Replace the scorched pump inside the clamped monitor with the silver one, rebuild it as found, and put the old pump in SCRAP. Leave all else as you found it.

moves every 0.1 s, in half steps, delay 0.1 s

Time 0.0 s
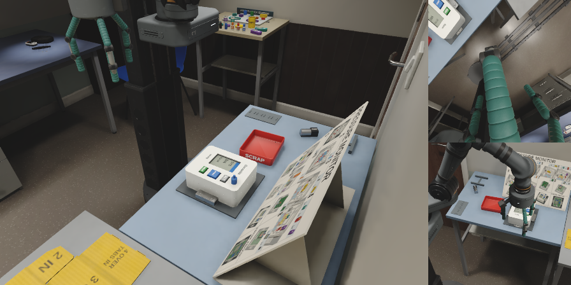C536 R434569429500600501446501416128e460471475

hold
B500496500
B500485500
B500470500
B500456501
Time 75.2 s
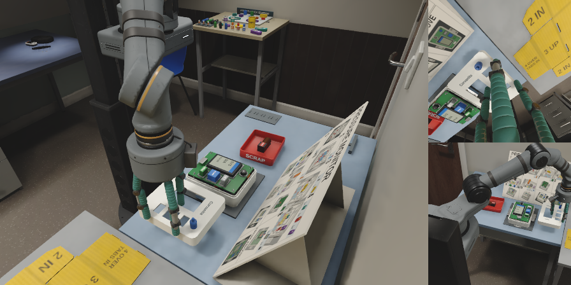C536 R474617354500600500445500416075e469510401

R543478565
R553492581
R556498587
R558500588
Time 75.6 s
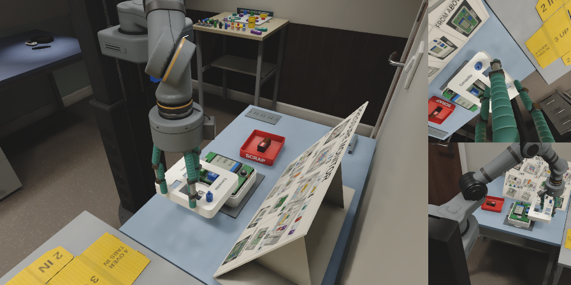C536 R484612369500600499445499416075e476499410

R555500585
R549500575
R539502560503498499500
R524510537
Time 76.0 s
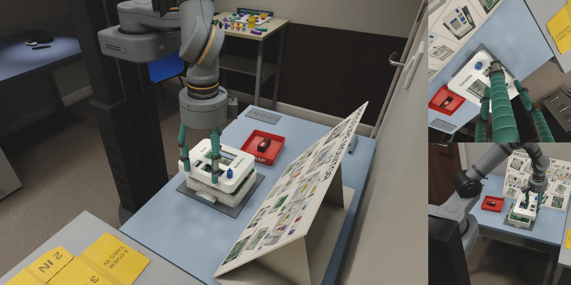C536 R495612386500600499445499416075e485493420

R511516519
R504512506
R502504501
hold
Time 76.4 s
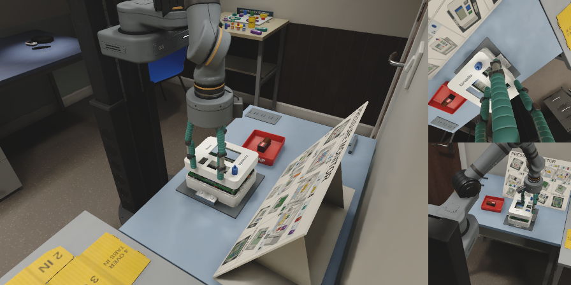C536 R497615390500600500446500416075e488493422

hold
R497508501
R496518503
R498526504
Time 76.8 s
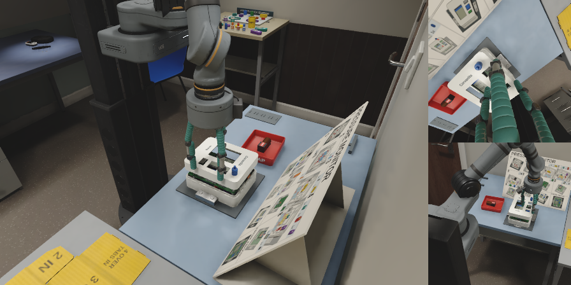C536 R497616390500600500446500416075e488493422

R499526502e505522496
R500522500
R500516500
R500512500
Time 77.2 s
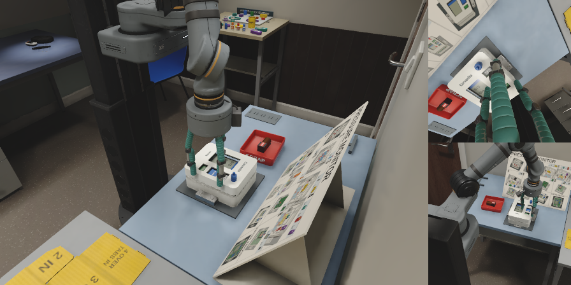C536 R497621390500600501446500416075e489498420

R500510500
R500506500
hold
hold
R500502500500500500510
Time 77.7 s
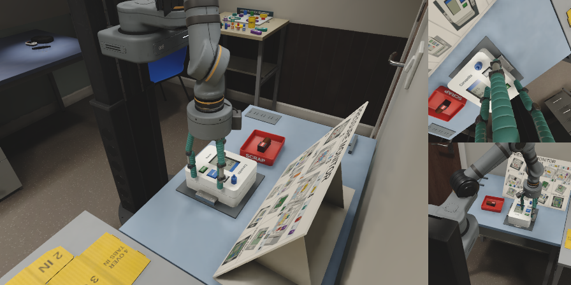C536 R497623390500600500446500416075e489499420

R500502500500500500508
R500500500
hold
R500498500
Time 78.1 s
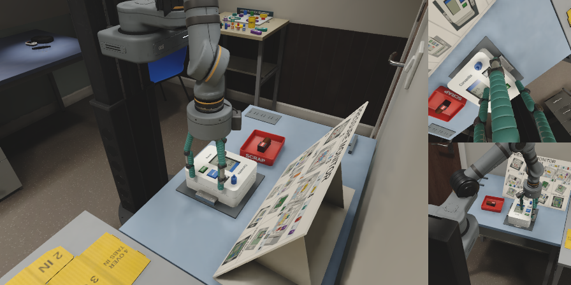C536 R497623390500600500446500416083e489499419

R500492500
R501484503
R506482514
R513486527
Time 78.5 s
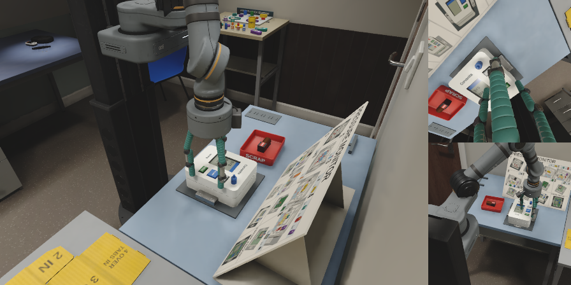C536 R497621391500600500446500416083e489498420

R523494539
R530500547
R527504539
R520508526
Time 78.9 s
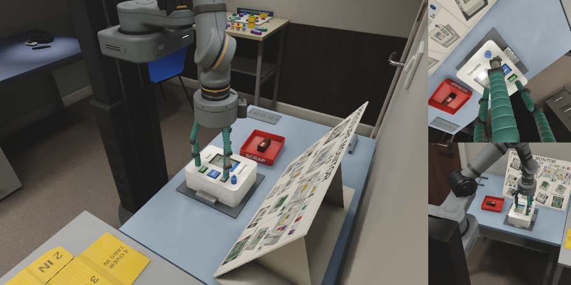C536 R501620398500600500446500416083e493495426

R513512514500500500500
R507514504
R504514500
R503514499
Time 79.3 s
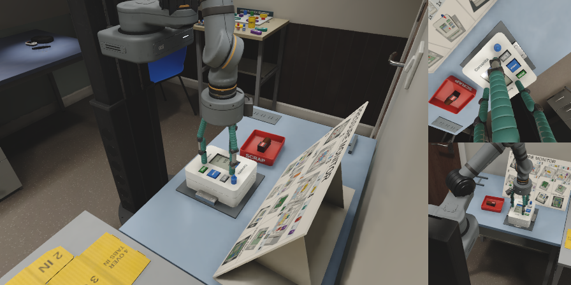C536 R505622402500600500446500416083e496496427

R500516500
R500520500
R500526500
R500530500
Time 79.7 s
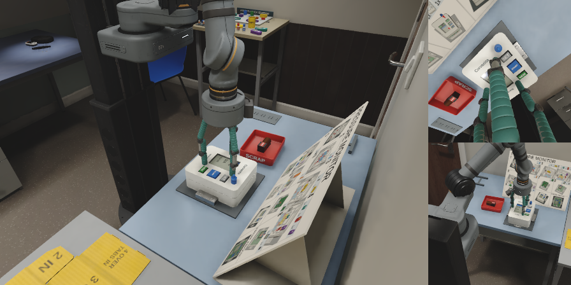C536 R505623402500600500446500416084e496497426

hold
R500528500
hold
hold
R500514500
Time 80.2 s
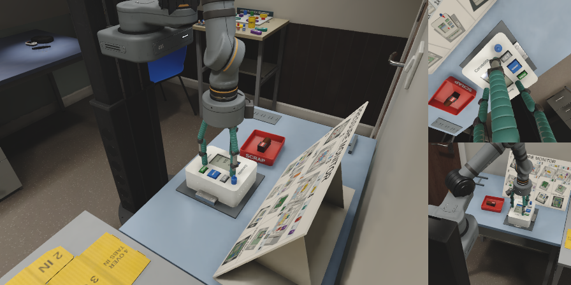C536 R505623402500600500446500416085e497497426

R500498500498500499540
R500474500498500499540
R500444500500500500540
R491422504500500500536
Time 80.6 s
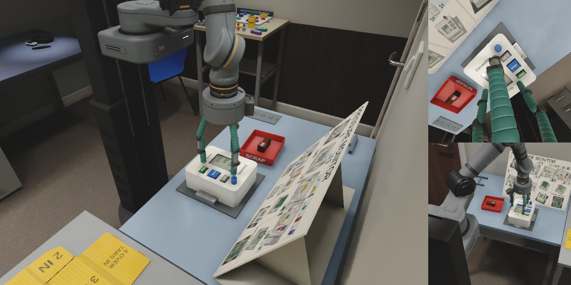C536 R505619402500600500446500416096e496495428

R482416509
R471424517
R464434522
R468452519
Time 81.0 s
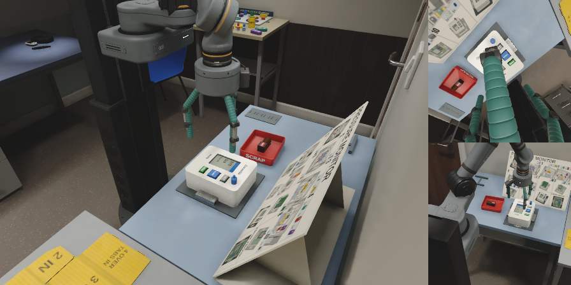C536 R501602405500600499446499416128e491482437

R477472513
R490488506
hold
hold
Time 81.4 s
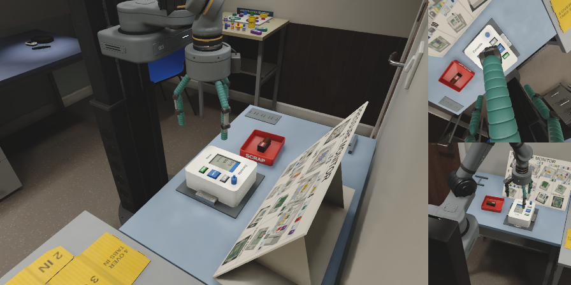C536 R497597407500600500446500416128e487477442

hold
hold
hold
hold
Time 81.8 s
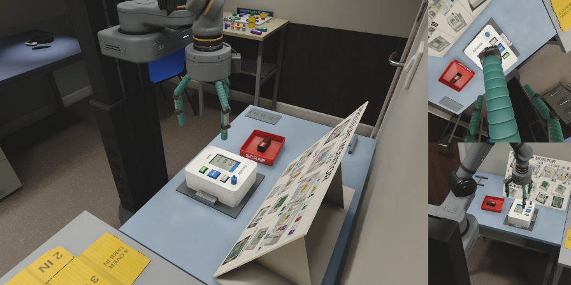C536 R497597407500600500446500416128e487477442

hold
hold
hold
hold
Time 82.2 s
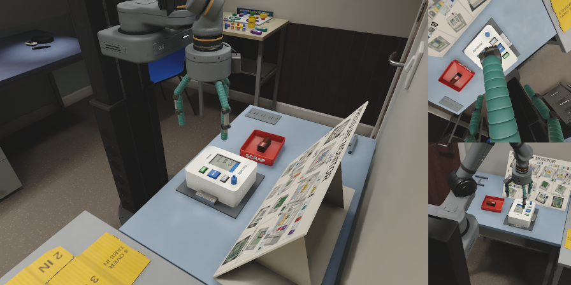C536 R497597407500600500446500416128e487477442

done
